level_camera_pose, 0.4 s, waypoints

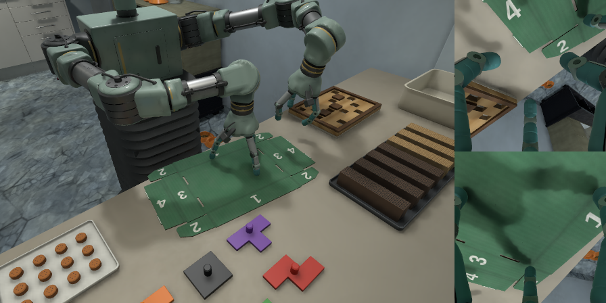R 35 518 651, 0 100 0, -51 0 86, 142, tips 0 -82 147, 71 41 147, -71 41 147. L 192 437 748, -17 97 19, -89 -7 -44, 76, tips 0 46 147, 40 -23 147, -40 -23 147. Base. Camera 1364, 0 61 79, 100 1 0
R509629413500600500449500586142t500500500i500500500m500500500 L548609437483597519411493456076t500500500i500500500m500500500 B500500500

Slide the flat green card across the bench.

R505634421500600500445500583142 L546609435482596521410492458076
